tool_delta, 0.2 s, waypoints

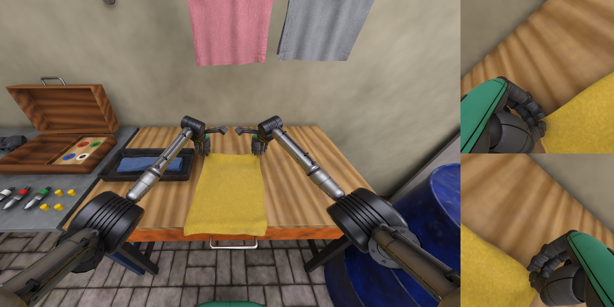R 119 472 535, 1 100 -8, -1 8 100, 0, tips 17 51 120, 24 60 126, 4 56 124, -12 53 122, -28 55 109. L -110 473 535, 0 100 -9, 0 -9 -100, 0, tips 17 -47 121, 22 -59 126, 5 -55 124, -12 -52 122, -27 -54 109. Base. Head 0 34. Camera 1311, 0 66 75, 100 0 0

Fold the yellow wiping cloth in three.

R500501500t502519489i496481492m500494497r500500500l500500500 L500499500t503478488i498520492m500505498r500499500 B500500500
